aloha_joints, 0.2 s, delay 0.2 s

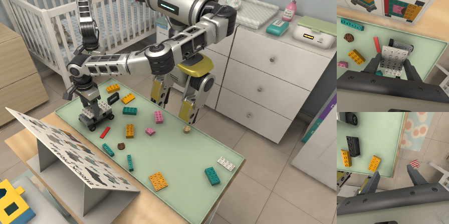R joints 81 63 -103 122 -105 75 -148, 350 -245 113, 0 0 -100, 50 -87 0, 76. L joints 81 -1 -99 54 -92 78 61, 515 -26 110, -1 0 -100, 9 -100 0, 63. Torso joints 457. Base. Camera 789 657 787, -52 -48 -71, -71 71 4
[1.410, -0.020, -1.720, 0.939, -1.609, 1.363, 1.067, 0.57, 1.414, 1.095, -1.793, 2.128, -1.834, 1.308, -2.585, 0.69, 0.457, 0.000, 0.000, 0.000]

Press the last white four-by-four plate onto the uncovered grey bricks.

[1.375, -0.152, -1.722, 0.732, -1.611, 1.349, 0.925, 0.48, 1.414, 1.096, -1.793, 2.128, -1.834, 1.307, -2.585, 0.69, 0.457, 0.000, 0.000, 0.000]
